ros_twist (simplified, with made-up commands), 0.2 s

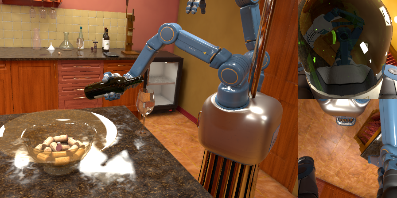R 307 44 545, 0 0 -100, 0 100 0, 115, tips 0 -72 116, 15 70 117, -15 70 117. L 481 486 185, -13 99 3, 40 2 91, 47, tips 0 36 114, 16 -33 117, -15 -33 117. Camera -326 1395 576, 51 -79 -33, -82 -57 9

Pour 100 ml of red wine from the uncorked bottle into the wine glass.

right_twist: {linear: {x: 0.000, y: 0.000, z: 0.000}, angular: {x: 0.00, y: 0.00, z: 0.00}}
right_gripper: {position: 0.115}
right_thumb: {thumb_x: 0.000, thumb_y: 0.000, thumb_z: 0.000}
right_index: {index_x: 0.000, index_y: 0.000, index_z: 0.000}
right_middle: {middle_x: 0.000, middle_y: 0.000, middle_z: 0.000}
left_twist: {linear: {x: -0.026, y: -0.004, z: 0.012}, angular: {x: -0.05, y: -0.21, z: 0.14}}
left_gripper: {position: 0.032}
left_thumb: {thumb_x: 0.000, thumb_y: 0.000, thumb_z: 0.000}
left_index: {index_x: 0.000, index_y: 0.000, index_z: 0.000}
left_middle: {middle_x: 0.000, middle_y: 0.000, middle_z: 0.000}
